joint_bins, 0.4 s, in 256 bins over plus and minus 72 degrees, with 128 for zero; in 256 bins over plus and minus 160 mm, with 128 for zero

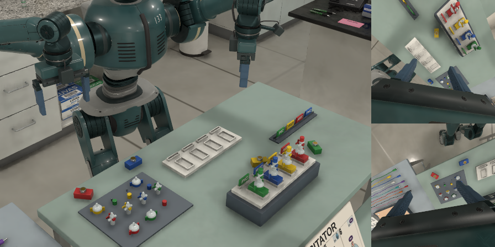R joints -5 109 31 118 -61 102 -143, 320 -358 289, 0 0 -100, 0 100 0, 110. L joints 121 23 -100 77 -63 99 -77, 492 102 308, -1 0 -100, 76 -66 0, 79. Torso joints 420. Base. Camera 1382 -754 946, -67 50 -55, 59 81 1

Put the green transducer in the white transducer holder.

128 128 128 128 128 128 128 255 123 143 114 128 123 118 171 97 128 128 128 128
